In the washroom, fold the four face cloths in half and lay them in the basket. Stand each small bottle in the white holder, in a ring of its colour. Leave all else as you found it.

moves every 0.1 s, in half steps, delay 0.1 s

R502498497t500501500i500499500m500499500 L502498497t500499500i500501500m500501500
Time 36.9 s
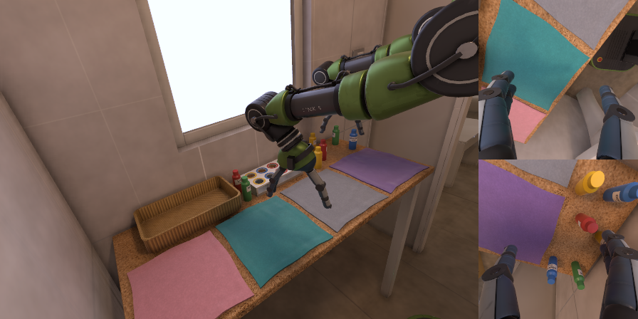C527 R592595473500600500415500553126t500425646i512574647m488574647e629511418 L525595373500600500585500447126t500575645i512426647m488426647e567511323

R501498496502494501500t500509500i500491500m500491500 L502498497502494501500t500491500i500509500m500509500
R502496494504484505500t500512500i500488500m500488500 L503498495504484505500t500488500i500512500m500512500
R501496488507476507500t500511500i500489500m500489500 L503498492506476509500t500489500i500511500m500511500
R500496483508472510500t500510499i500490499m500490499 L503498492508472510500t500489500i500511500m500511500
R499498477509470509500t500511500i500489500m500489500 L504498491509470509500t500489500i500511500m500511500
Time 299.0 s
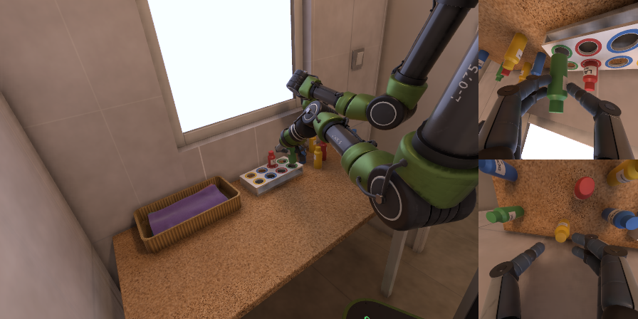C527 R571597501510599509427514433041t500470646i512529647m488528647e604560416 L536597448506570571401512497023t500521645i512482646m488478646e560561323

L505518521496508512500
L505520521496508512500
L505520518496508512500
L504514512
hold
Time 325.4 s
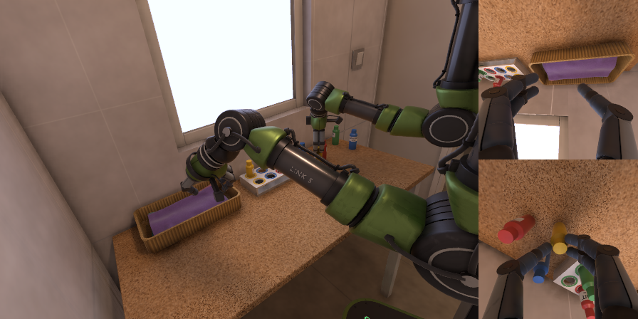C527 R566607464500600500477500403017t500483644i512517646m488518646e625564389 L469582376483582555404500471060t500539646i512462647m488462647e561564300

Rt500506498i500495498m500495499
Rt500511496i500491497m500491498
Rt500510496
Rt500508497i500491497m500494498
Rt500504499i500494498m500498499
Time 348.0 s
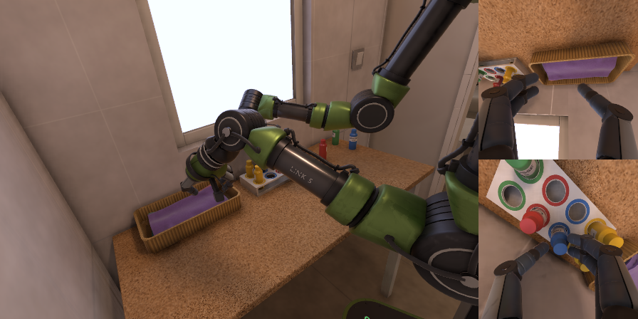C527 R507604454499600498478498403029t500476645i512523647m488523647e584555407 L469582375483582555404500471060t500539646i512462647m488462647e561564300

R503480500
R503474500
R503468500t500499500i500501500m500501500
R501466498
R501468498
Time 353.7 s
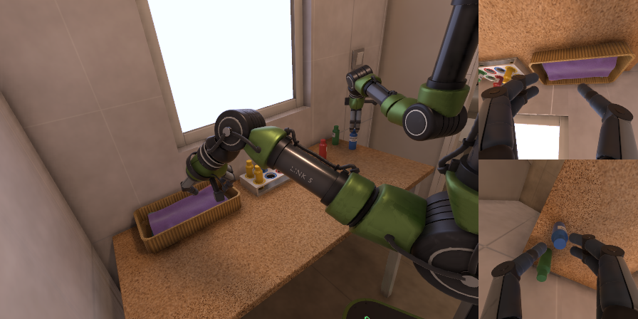C527 R617604497500600499461500408033t500474645i512524647m488525646e621564397 L470582376483582555404500471060t500539646i512462647m488462647e561564300

R501514498t500500501i500500501
Rt500503499i500497499m500497499
Rt500499500i500501500m500500501
Rt500502500i500497500m500497500
Ri500499500m500499500
Ri500498501m500497500
Rt500502499i500498499m500497499
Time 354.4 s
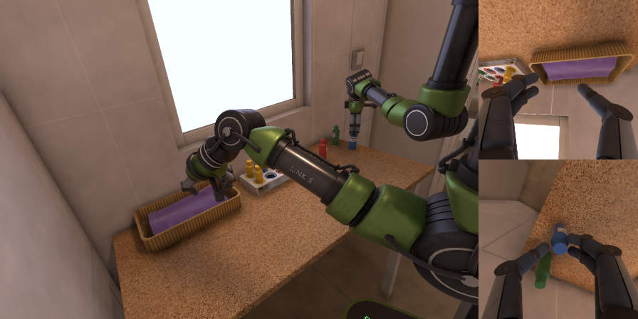C527 R617607497500600500461500408025t500479645i512520646m488521646e621564397 L470582376483582555404500471060t500539646i512462647m488462647e561564300

Rt500507498i500494499m500493499
Rt500501500i500499500m500499500
Rt500504499i500497499m500497499
Rt500497502i500502501m500501501
Rt500502500i500498500m500497500
Rt500500501i500500501m500500501
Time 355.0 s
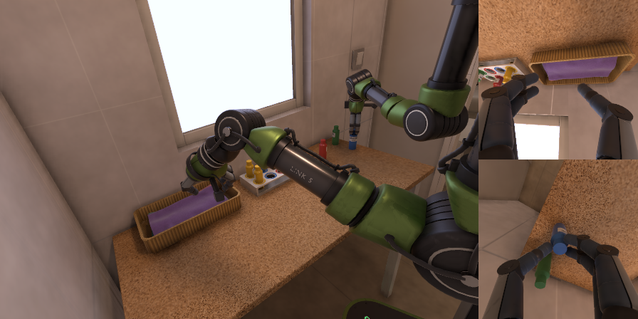C527 R617607497500600500461500408018t500482645i512517646m488517646e621564397 L470582376483582555404500471060t500539646i512462647m488462647e561564300

Rt500503499i500498499m500498499
Rt500500501i500500501m500500501
Rt500502499i500498499m500498499
Rt500506498i500495499m500494499
Rt500512496i500490497m500490497
Rt500511496m500491497
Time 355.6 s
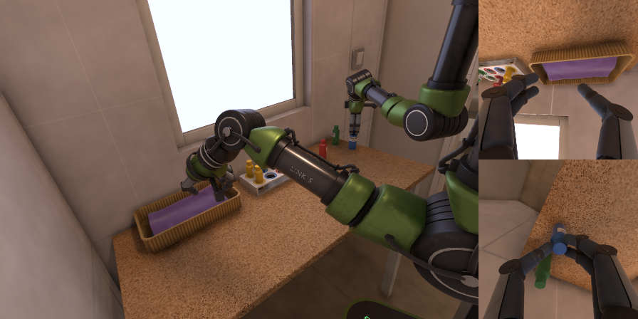C527 R617607497500600500461500408013t500485644i512515646m488514646e621564397 L470582376483582555404500471060t500539646i512462647m488462647e561564300

hold
Ri500491497m500491497
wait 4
R501480496499500502500
R502462494498500503500
R500452493498500503500
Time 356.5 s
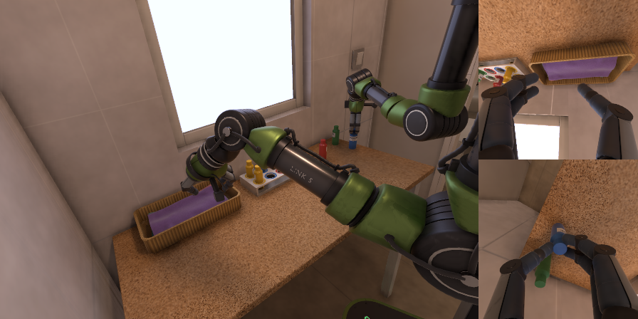C527 R617606497500600499462499408011t500486644i512514646m488513646e621564397 L470582376483582555404500471060t500539646i512462647m488462647e561564300

R500454490496500502500
R492460480497498500500
R486462468497496500500
R473466454
R463468445499496502500
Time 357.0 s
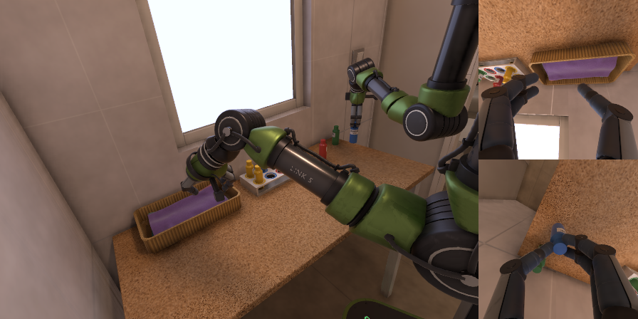C527 R615597493499600497463497407011t500486644i512514646m488513646e621564397 L470582376483582555404500471060t500539646i512462647m488462647e561564300

R456474437500496500500
R451478437500494500500
R446482441500494500500
R446486445499494502500
R443488448499494502500
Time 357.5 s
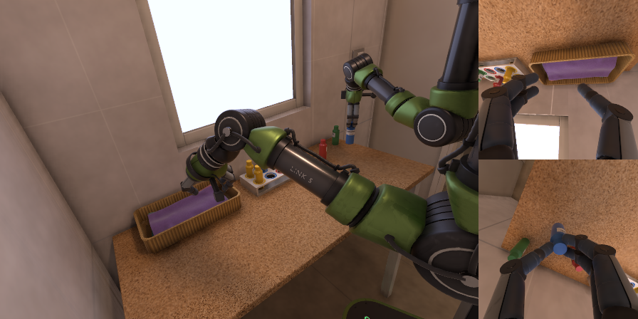C527 R605592481499600498466497406011t500486644i512514646m488513646e622564388 L470582376483582555404500471060t500539646i512462647m488462647e561564300

R441492449499494502500
R436492448500494500500
R435494447500494500500
R431494449499494502500
R429494451499494502500
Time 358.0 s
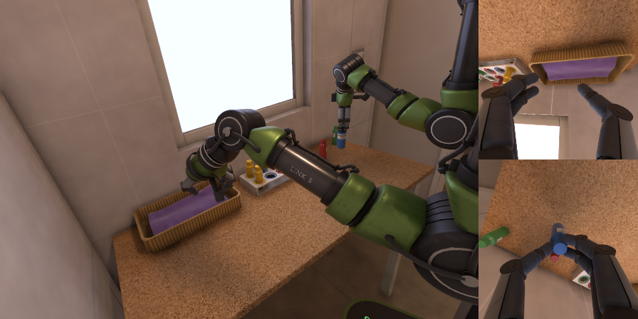C527 R591590469500600498471498404011t500486644i512514646m488513646e626564384 L469582376483582555404500471060t500539646i512462647m488462647e561564300

R428496452499494502500
R427496454
R427496454499496502500
R426496453
R426498453
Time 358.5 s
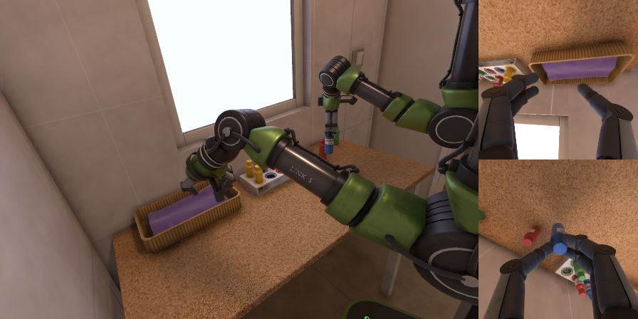C527 R575589459499600498474497403011t500486644i512514646m488513646e627564386 L469582376483582555404500471060t500539646i512462647m488462647e561564300

R427498454500498500500
R426498456499496502500
R426496456
R428496457499496502500
R429496458
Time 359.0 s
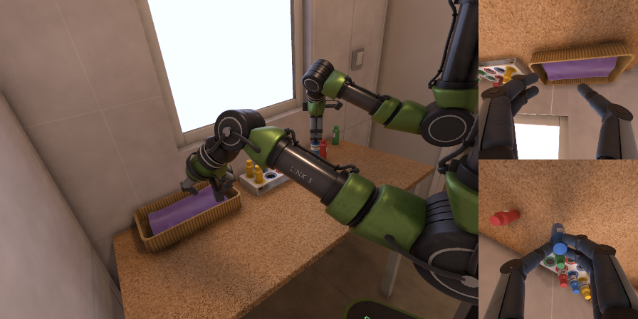C527 R558589450499600497476497403011t500486644i512514646m488513646e624564391 L469582376483582555404500471060t500539646i512462647m488462647e561564300

R430498461
R430498461499498502500
R429498465
R427496471
R427498478
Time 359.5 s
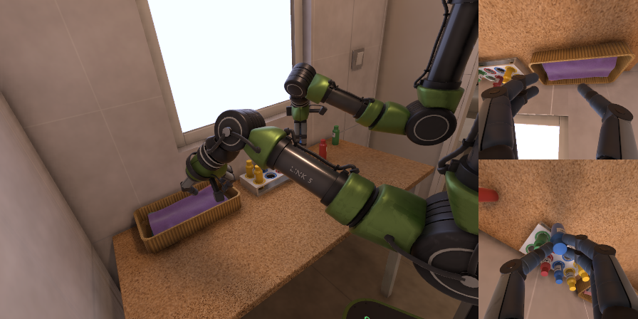C527 R542589441499600497478497403011t500486644i512514646m488513646e615564395 L469582376483582555404500471060t500539646i512462647m488462647e561564300

R427496483
R429498490
R431498494500500500500
R436500501
R441502508
